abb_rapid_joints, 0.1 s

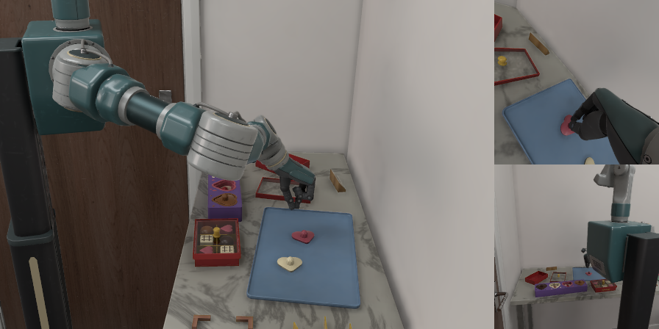R joints 78 53 -103 115 -145 63 -100, 527 -147 86, 0 -2 -100, 100 0 0, 0, tips 15 40 124, 17 52 126, 7 43 74, -10 40 66, -21 39 60. Torso joints 811. Base. Camera 97 -1210 716, 25 87 -42, 96 -27 1
MoveAbsJ [78.3,52.6,-103.2,114.7,-145.1,62.9,-99.7], vmax, fine, tool0;
g_MoveTo 0.0;
Set_thumb [15.0,39.6,124.3];
Set_index [16.6,51.5,125.7];
Set_middle [6.6,43.4,74.1];
Set_ring [-9.8,40.1,65.9];
Set_little [-21.3,39.0,59.7];
Set_torso [811.3];
Set_base [0.0,0.0,0.0];

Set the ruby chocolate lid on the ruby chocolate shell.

MoveAbsJ [78.4,53.5,-103.2,114.4,-145.3,61.7,-100.7], vmax, fine, tool0;
Set_thumb [15.0,33.6,124.3];
Set_index [15.6,58.6,125.7];
Set_middle [5.6,43.4,74.2];
Set_ring [-9.8,40.0,64.8];
Set_little [-21.2,39.0,58.5];
Set_base [0.0,-0.1,0.0];
